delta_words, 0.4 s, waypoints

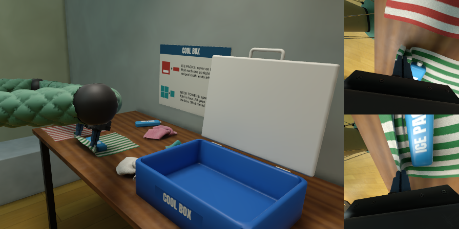R -351 469 1119, -21 96 -18, 72 28 63, 2. L -470 468 1256, -21 96 -18, 72 28 63, 2. Camera 525, 1 27 96, 100 -3 0

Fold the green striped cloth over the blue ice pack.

R right 17 up 8 away 16 tipnear 7 tipleft 7 close 2 L right 18 up 8 away 15 tipnear 6 tipleft 8 open 3
